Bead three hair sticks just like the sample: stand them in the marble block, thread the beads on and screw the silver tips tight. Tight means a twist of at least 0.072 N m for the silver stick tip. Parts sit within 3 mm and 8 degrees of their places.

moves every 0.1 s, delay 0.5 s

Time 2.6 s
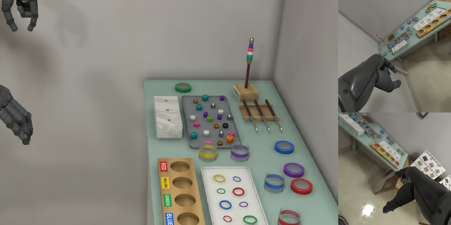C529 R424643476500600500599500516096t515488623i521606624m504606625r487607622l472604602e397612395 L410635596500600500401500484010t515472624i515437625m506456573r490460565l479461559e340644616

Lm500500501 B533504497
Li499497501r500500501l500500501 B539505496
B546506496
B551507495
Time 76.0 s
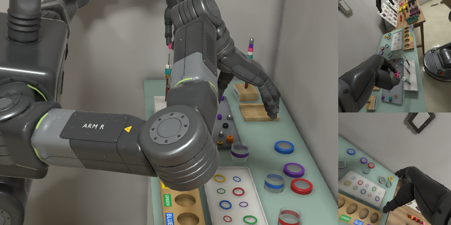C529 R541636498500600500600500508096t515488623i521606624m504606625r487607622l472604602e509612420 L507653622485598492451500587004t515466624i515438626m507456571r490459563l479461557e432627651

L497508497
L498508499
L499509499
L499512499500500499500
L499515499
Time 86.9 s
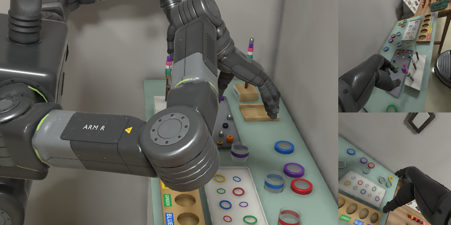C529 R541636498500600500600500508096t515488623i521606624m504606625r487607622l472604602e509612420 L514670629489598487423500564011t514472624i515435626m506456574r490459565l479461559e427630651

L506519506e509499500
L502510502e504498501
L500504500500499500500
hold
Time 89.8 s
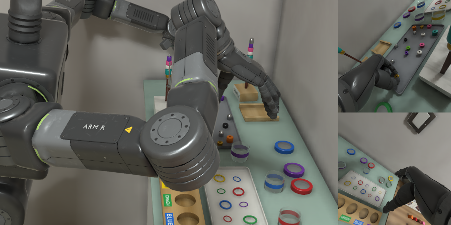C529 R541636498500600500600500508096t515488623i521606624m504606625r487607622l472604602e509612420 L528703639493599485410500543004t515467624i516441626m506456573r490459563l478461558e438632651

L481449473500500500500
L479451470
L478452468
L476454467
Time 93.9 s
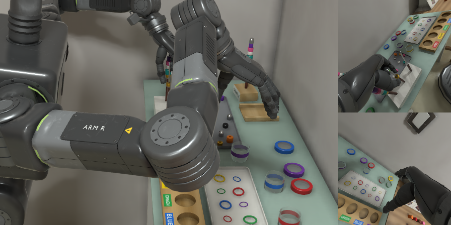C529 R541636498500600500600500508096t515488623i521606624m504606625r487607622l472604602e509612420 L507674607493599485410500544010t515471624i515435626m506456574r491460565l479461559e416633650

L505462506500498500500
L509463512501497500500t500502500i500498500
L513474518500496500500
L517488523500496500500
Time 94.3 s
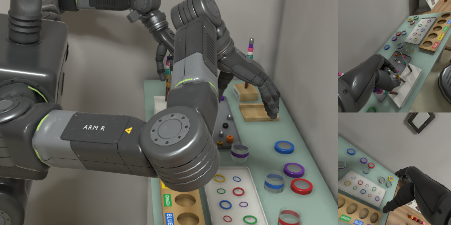C529 R541636498500600500600500508096t515488623i521606624m504606625r487607622l472604602e509612420 L507670607493599485410500543010t515471624i515435626m506457574r491460566l479461559e416632650

L521505529500495500500
L524517533500494500500
L525528534500492500500
L524533533501492500500
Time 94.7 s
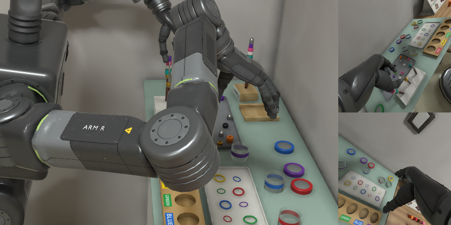C529 R541636498500600500600500508096t515488623i521606624m504606625r487607622l472604602e509612420 L509658610494599485409500540013t515473624i515433626m506457574r491460566l479461559e419631651

L522538532501492500500
L521540531501492500500
L520542529500493499500
L519542526501494499500
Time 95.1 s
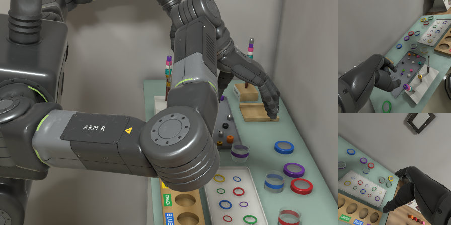C529 R541636498500600500600500508096t515488623i521606624m504606625r487607622l472604602e509612420 L519663624495598483405500532014t515474624i515433626m506457574r491460566l479461559e424630651

L516539522501496499500
L512532516501497500500
L506524510e511500500
L502515504e506498500
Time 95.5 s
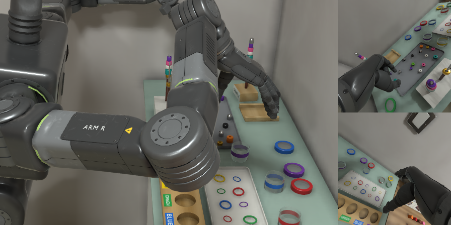C529 R541636498500600500600500508096t515488623i521606624m504606625r487607622l472604602e509612420 L528679637495598483403499522014t515474624i515433626m506457574r491460566l479461559e429630651

L500506501
hold
hold
L503503497500500499500
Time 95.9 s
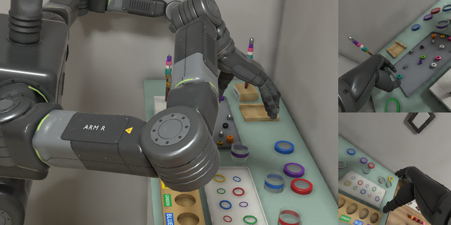C529 R541636498500600500600500508096t515488623i521606624m504606625r487607622l472604602e509612420 L533693644496598483402499518014t515474624i515433626m506457574r491460566l479461559e436631651

L505508495
L507514495
L506517496
L503517497
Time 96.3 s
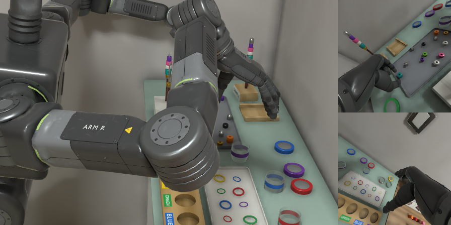C529 R541636498500600500600500508096t515488623i521606624m504606625r487607622l472604602e509612420 L533695645496599484402499518014t515474624i515433626m506457574r491460566l479461559e436631651

L500513498t500497500i500504500
L499507499t500495500i500506500
Lt500495500i500506500
Lt500496500i500506500
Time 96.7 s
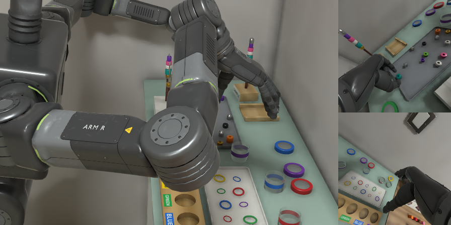C529 R541636498500600500600500508096t515488623i521606624m504606625r487607622l472604602e509612420 L536700644497599483402500518014t515474624i515433626m506457574r491460566l479461559e440631651

L499499499t500496500
Lt501497499i501505498m500500499r500500499
L499499499m500500498r499500498l500500498
Lm500500497r499500497
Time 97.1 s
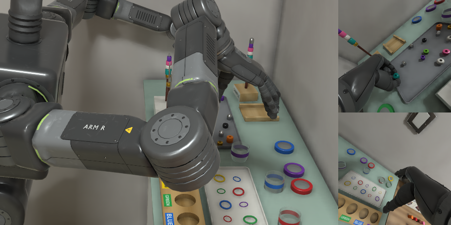C529 R541636498500600500600500508096t515488623i521606624m504606625r487607622l472604602e509612420 L536704643497599483402500518007t515470624i515438626m506457574r491460566l479461559e441632651

Lt500497499i500503499m500500497r500500497l500500498
hold
hold
L499494499t500496499m500500499r500499499l500499499
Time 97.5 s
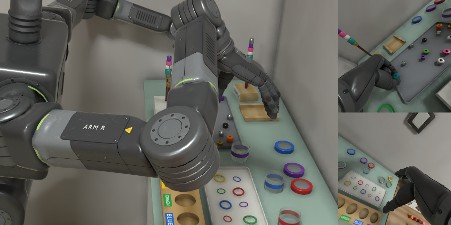C529 R541636498500600500600500508096t515488623i521606624m504606625r487607622l472604602e509612420 L536704643497599483402500518006t515470624i516440625m506456573r490460565l479461559e441632651

L499488499
L497478496
L493471491500501500500
L487462484500502500500
L482457479500503500500
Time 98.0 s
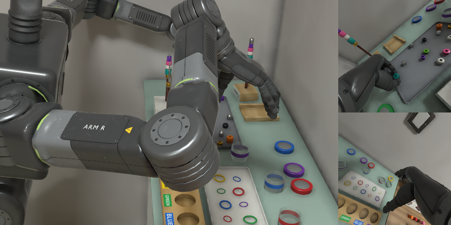C529 R541636498500600500600500508096t515488623i521606624m504606625r487607622l472604602e509612420 L536704643497599483402500518006t515470624i516440625m506456570r490460562l479461557e441632651

L478455474500504500500
L476455472500505500500
L475456471500506500500
L475456471499507500500
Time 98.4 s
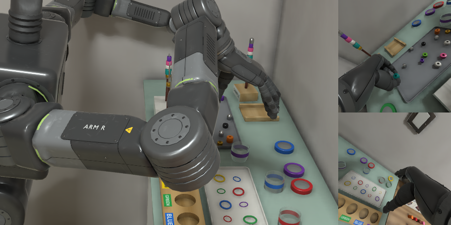C529 R541636498500600500600500508096t515488623i521606624m504606625r487607622l472604602e509612420 L535696641497599483402500519006t515470624i516440625m506456570r490459562l478460556e436631651

L475457470499507501500
L474457469499506501500
L474460468500505501500
L474463469500504500500
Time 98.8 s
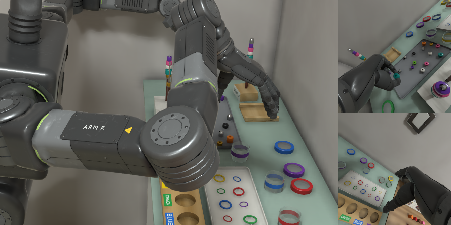C529 R541636497500600500600500508096t515488623i521606624m504606625r487607622l472604602e509612420 L526679632497599484403501524006t515469624i516440625m506456570r490459562l478460556e427630651

L477469472500504500500
L480478477
L487489484
L492498490
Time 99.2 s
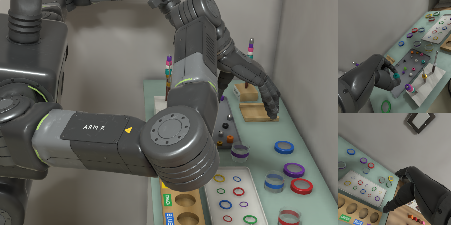C529 R541636498500600500600500508096t515488623i521606624m504606625r487607622l472604602e509612420 L517662620495599484405501532006t515469624i516440625m506456570r490459562l478460556e422630651

hold
hold
hold
L498502496500500501500
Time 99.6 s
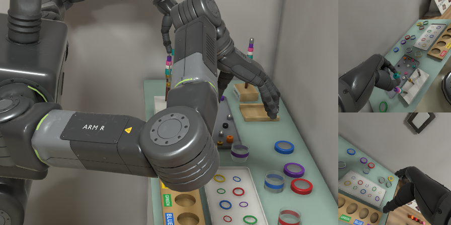C529 R541636498500600500600500508096t515488623i521606624m504606625r487607622l472604602e509612420 L509652610495599485406501535006t515469624i516440625m506456570r490459562l478460556e419630651

L498505493
L498508493e500503501
L499508496e499504501
L499508498
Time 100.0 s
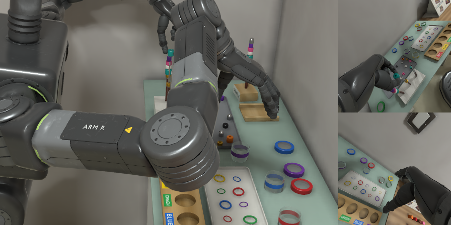C529 R541636498500600500600500508096t515488623i521606624m504606625r487607622l472604602e509612420 L508652609495599484407501536006t515469624i516440625m506456570r490459562l478460556e419631651

L499509498
L499516499
L499522499
L499527499
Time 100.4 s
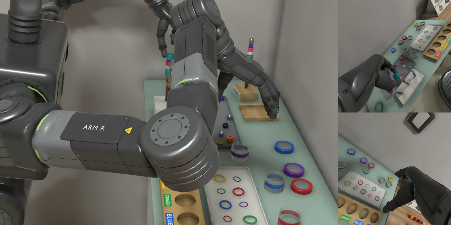C529 R541636497500600500600500508096t515488623i521606624m504606625r487607622l472604602e509612420 L507655607493599484407500535006t515469624i516440625m506456570r490459562l478460556e419631651

L499527499
L499522499
L499514499t499497500i500502500
L500507499t500499500i500501500
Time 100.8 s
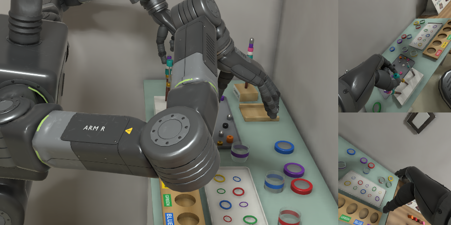C529 R541636498500600500600500508096t515488623i521606624m504606625r487607622l472604602e509612420 L507662607494599484407500536006t515469624i516440625m506456570r490459562l478460556e417632650

L500503499t500501500i500500499
Lt501502500i500499500
Li500498500
Lt500502500i499497500
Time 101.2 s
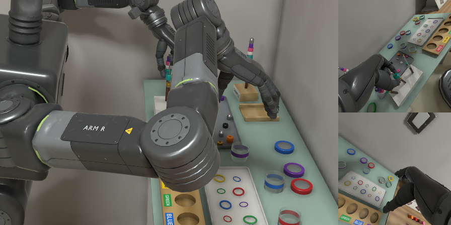C529 R541636498500600500600500508096t515488623i521606624m504606625r487607622l472604602e509612420 L507671607494599484407500536006t515469624i515440626m506456570r490459562l478460556e415632650

Lt500502500i500495500m500500501r500500501l500500501
Lm500500502r500500502l500500502
Li500497500m500500502l501501503
Lm500500502r500500502
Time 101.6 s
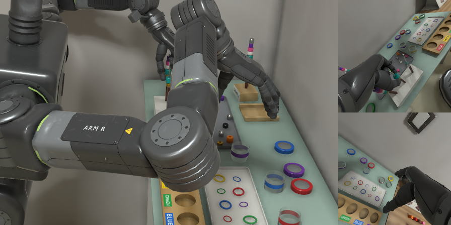C529 R541636498500600500600500508096t515488623i521606624m504606625r487607622l472604602e509612420 L507672607494599484407500536009t515471625i516439625m506456570r490459562l478460556e415632650

Lm500500502r500500502
L499496499
L499491499m500500501r500501501
L499481499r500501501
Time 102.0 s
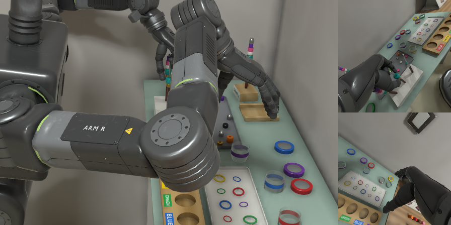C529 R541636498500600500600500508096t515488623i521606624m504606625r487607622l472604602e509612420 L507672607494599484407500536013t515473624i516434625m507456572r490459564l479461558e415632650

L500470499
L501459499500501500500
L502452498500503500500
L506455495500506500500
L512467492500508501500
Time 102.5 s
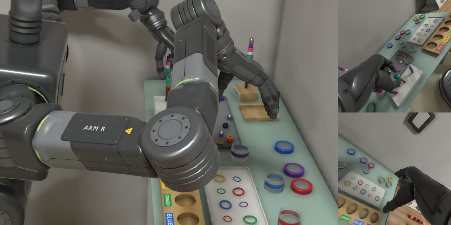C529 R541636498500600500600500508096t515488623i521606624m504606625r487607622l472604602e509612420 L507670607494599484407500536013t515473624i515433625m507456574r490459565l479461559e415632650

L517484490500510501500t500499500
L522501488500512500500e529491500
L523514487500515500500e528491499
Re500498500 L523522487500518500500e528491498
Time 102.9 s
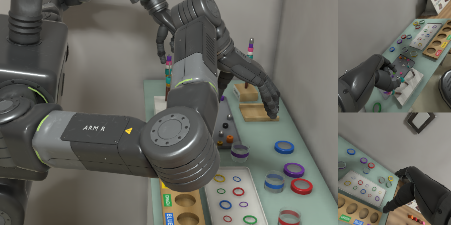C529 R541636498500600500600500508096t515488623i521606624m504606625r487607622l472604602e509612420 L508654606494599484407500538013t515473624i515433625m507456574r490460566l479461559e421630651

L520527488500520500500
L518528489500520499500
L516528489500520499500
L515529490500520499500
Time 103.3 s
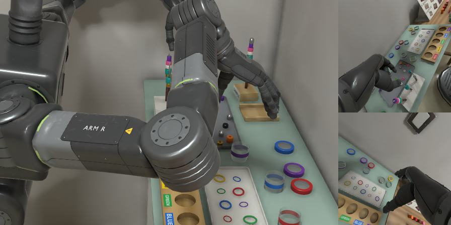C529 R541636498500600500600500508096t515488623i521606624m504606625r487607622l472604602e509612420 L515650603491598485414500551013t515473624i515433625m507456574r490460566l479461559e433627651

L514529491500520499500
L514531492500520500500e531501491
L513535492500520500500
L513540491500520499500
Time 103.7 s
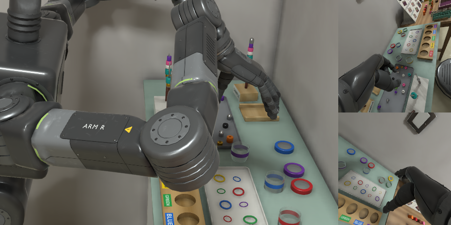C529 R541636498500600500600500508096t515488623i521606624m504606625r487607622l472604602e509612420 L523660599487598488431499572012t515472624i515433625m507456574r490460566l479461559e445626650

L511543492500517499500
L509541494500513499500
L506534496500508500500
L502523497
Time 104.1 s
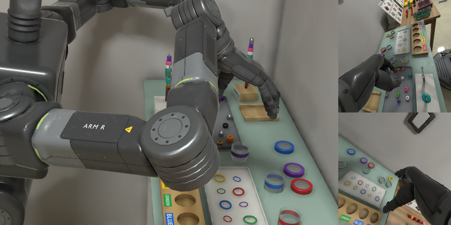C529 R541636498500600500600500508096t515488623i521606624m504606625r487607622l472604602e509612420 L529673596484598492453499588012t515472624i515433625m507456574r490460566l479461559e457627647

L500512498
L499504499501500499500
hold
hold
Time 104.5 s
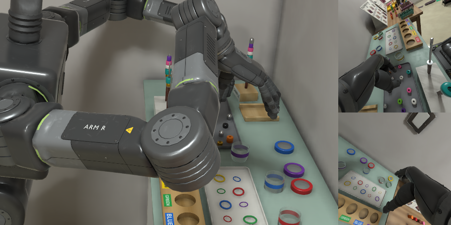C529 R541636498500600500600500508096t515488623i521606624m504606625r487607622l472604602e509612420 L534690594483598495473500596012t515472624i515433625m507456574r490460566l479461559e466632643

L500503497
L500508494
L500515492e506503497
L500518493e505504497
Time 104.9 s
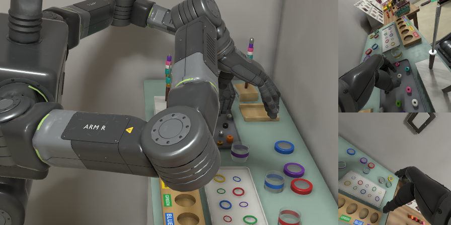C529 R541636498500600500600500508096t515488623i521606624m504606625r487607622l472604602e509612420 L534695593483598496475500597012t515472624i515433625m507456574r490460566l479461559e467634642

L500517495e504505497
L499512498t500497500i500502500e502505498
L499507499t500495500i500504500
L499503499t500495500i500504500
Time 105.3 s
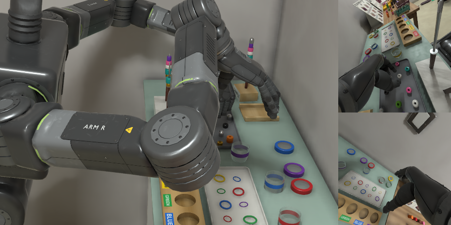C529 R541636498500600500600500508096t515488623i521606624m504606625r487607622l472604602e509612420 L534697592483599496475500597012t515472624i515433625m507456574r490460566l479461559e468635642

L499500499499500500500t500495500i500505500
Lt499495500i500505500
Lt499498500i500503500
Lt500498499i500503499r500500499
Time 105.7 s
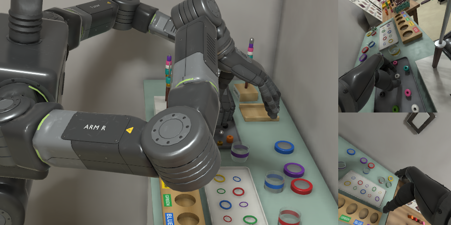C529 R541636498500600500600500508096t515488623i521606624m504606625r487607622l472604602e509612420 L535704591483599496475499597010t515471625i515434625m507456574r490460566l479461559e469636641

Lm500500498r500500498l500500499
Lt501497499l500500498
Lm500500497r500499498
hold
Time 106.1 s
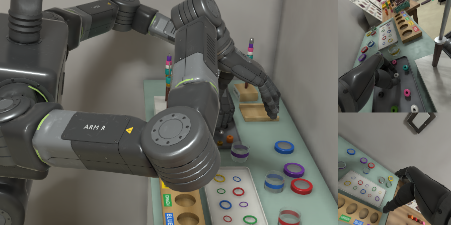C529 R541636498500600500600500508096t515488623i521606624m504606625r487607622l472604602e509612420 L534704591483598495475500597004t515466625i515438626m507456574r490460566l479461559e469637641

hold
L499494499
L499487500
L496477502
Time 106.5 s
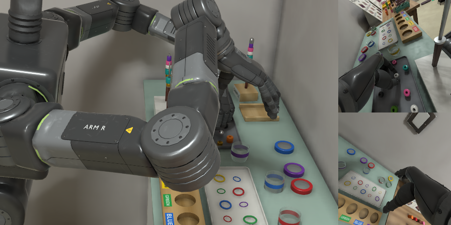C529 R541636498500600500600500508096t515488623i521606624m504606625r487607622l472604602e509612420 L534704591483598495475500597004t515467625i515439626m507456572r490460564l479461558e469637641

L492468504
L486459508501499500500
L481453511501498500500e476483512
L477449514500497500500e471483513
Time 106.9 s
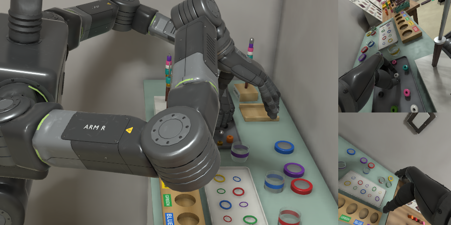C529 R541636498500600500600500508096t515488623i521606624m504606625r487607622l472604602e509612420 L534703591483598495475500597004t515467625i515439626m507456571r490459563l479461557e469636641

L475448515500497500500e470485512
L474450516500497501500
L474451516500497501500
L474452516500497501500
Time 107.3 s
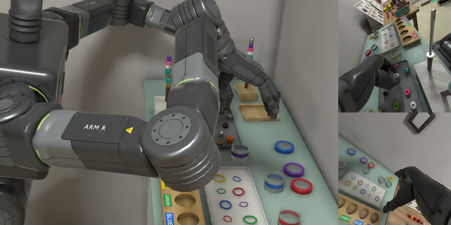C529 R541636498500600500600500508096t515488623i521606624m504606625r487607622l472604602e509612420 L531691593484599496474500597004t515467625i515439626m507456571r490459563l479461557e462631645

L474455516
L476462514500498501500
L480472512
L487484508
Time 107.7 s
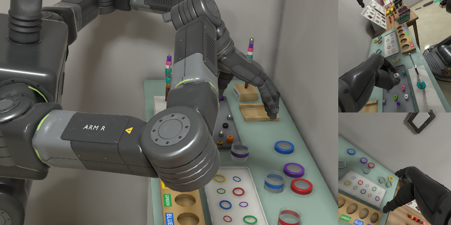C529 R541636498500600500600500508096t515488623i521606624m504606625r487607622l472604602e509612420 L521671599484599495470500595004t515467625i515439626m507456571r490459563l479461557e450627649

L492494505
L496499501
hold
hold
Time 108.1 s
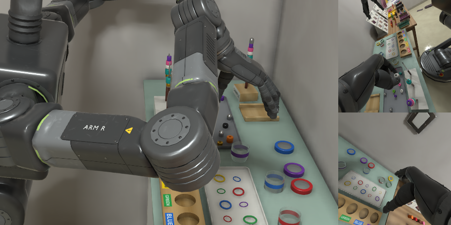C529 R541636498500600500600500508096t515488623i521606624m504606625r487607622l472604602e509612420 L511655605484599494467500594004t515467625i515439626m507456571r490459563l479461557e441626650

hold
L496502498
L494505497501500499500
L494507498
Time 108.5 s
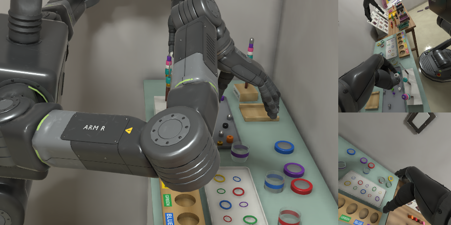C529 R541636498500600500600500508096t515488623i521606624m504606625r487607622l472604602e509612420 L509653607483598494466500594004t515467625i515439626m507456571r490459563l479461557e440626651

L496507498
L498507499
L499508499
L499511499
L499514499
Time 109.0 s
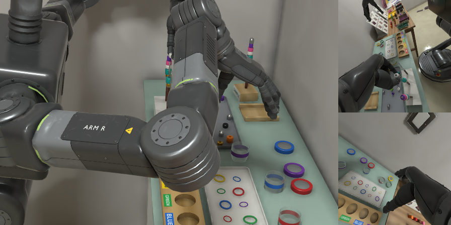C529 R541636498500600500600500508096t515488623i521606624m504606625r487607622l472604602e509612420 L507654607484599495467499594004t515467625i515439626m507456571r490459563l479461557e438626651

L499518499
L499520499
L499517499
L499511499t500498499i500502499r500500499
